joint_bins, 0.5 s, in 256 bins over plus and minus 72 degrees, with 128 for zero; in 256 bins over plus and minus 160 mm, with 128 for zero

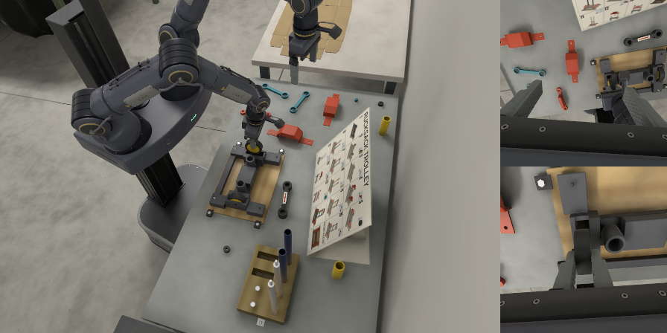R joints -37 74 3 81 -20 47 42, 386 130 115, -13 -3 -99, 26 -97 0, 20. L joints -3 27 0 79 -21 76 8, 516 258 401, 0 0 -100, 0 -100 0, 110. Torso joints 586. Base. Camera 905 -533 1095, -39 46 -80, 84 54 -10

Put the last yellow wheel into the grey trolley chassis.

129 132 129 127 125 126 130 0 128 128 128 128 128 128 128 255 128 128 128 128
